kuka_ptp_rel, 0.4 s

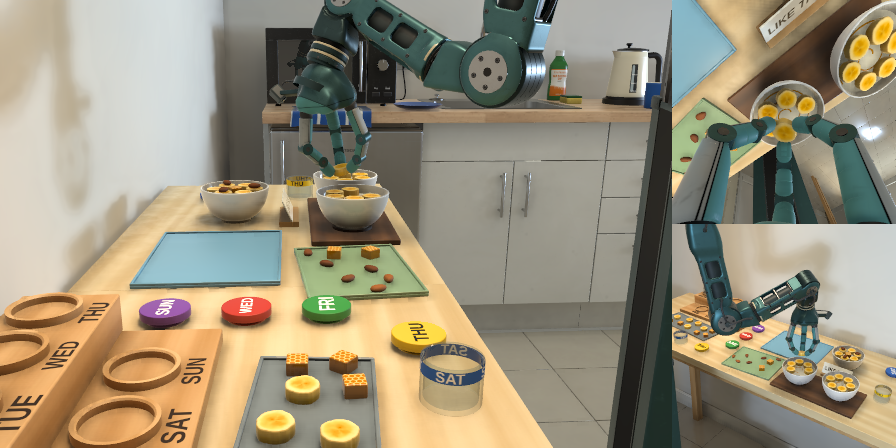R joints 21 4 114 24 -104 122, 378 -105 938, -15 -18 -97, -69 -68 23, 23, tips 0 -20 152, 17 10 152, -18 10 152. Torso joints 790. Base. Camera 104 850 1109, 27 -93 -26, -96 -28 0

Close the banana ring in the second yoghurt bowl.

PTP_REL {A1 6.06, A2 -2.27, A3 0.80, A4 -0.61, A5 -1.89, A6 -6.66}
GRIP(8.5)
